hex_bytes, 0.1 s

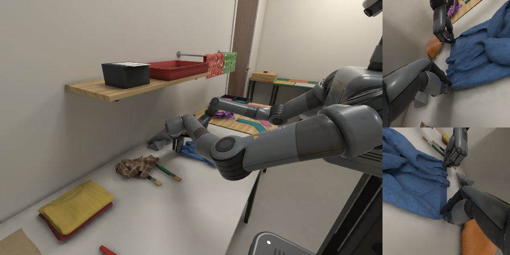R 68 520 963, -9 99 6, -84 -4 -54, 0, tips 14 45 122, 24 49 124, 6 48 125, -13 48 121. L -55 502 771, -9 100 5, -11 4 -99, 0, tips 15 -41 124, 24 -54 126, 6 -52 125, -13 -48 121. Base. Camera 1317, 1 43 90, 100 -2 0

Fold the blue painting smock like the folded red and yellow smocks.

7FD8027CD7F681581CFFF8008008008008008008008008008008008007FB7F57D880E8177E1FFF800800800800800800800800800800800800800800800
